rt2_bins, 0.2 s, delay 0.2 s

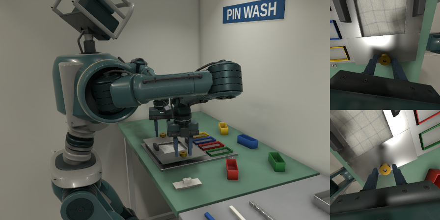R 315 -121 51, 1 0 -100, 97 -25 1, 40. L 319 106 49, 0 0 -100, -95 31 0, 40. Base. Camera -78 -988 484, 34 90 -27, 93 -36 -4

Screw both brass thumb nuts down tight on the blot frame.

0 128 128 128 128 128 213 163 128 128 128 128 128 212 162 128 128 128
